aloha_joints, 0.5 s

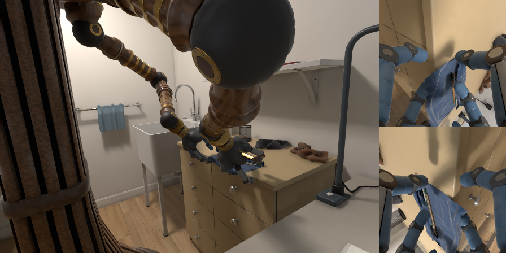R joints 82 62 -141 121 -10 -50 -50, 550 -250 172, 69 13 -71, -57 70 -42, 74, tips 0 -46 179, 51 0 178, 0 47 179, -48 0 179. L joints 25 66 -137 115 -2 -79 -12, 547 -1 171, 70 -14 -70, 57 70 43, 66, tips 0 42 179, 46 0 178, 0 -44 179, -44 0 179. Torso joints 463. Base. Camera 0 -781 494, 48 86 -18, 86 -50 -7
[0.444, 1.145, -2.390, 2.000, -0.043, -1.376, -0.213, 0.34, 0.000, 0.042, 0.179, 0.046, 0.000, 0.178, 0.000, -0.044, 0.179, -0.044, 0.000, 0.179, 1.424, 1.078, -2.458, 2.113, -0.183, -0.870, -0.869, 0.38, 0.000, -0.046, 0.179, 0.051, 0.000, 0.178, 0.000, 0.047, 0.179, -0.048, 0.000, 0.179, 0.463, 0.000, 0.000, 0.000]

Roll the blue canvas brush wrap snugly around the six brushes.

[0.436, 1.135, -2.388, 1.998, -0.045, -1.384, -0.214, 0.25, 0.000, 0.032, 0.179, 0.039, 0.000, 0.178, 0.000, -0.035, 0.179, -0.034, 0.000, 0.179, 1.426, 1.069, -2.468, 2.118, -0.194, -0.879, -0.867, 0.29, 0.000, -0.036, 0.179, 0.043, 0.000, 0.178, 0.000, 0.038, 0.179, -0.039, 0.000, 0.179, 0.463, 0.000, 0.000, 0.000]
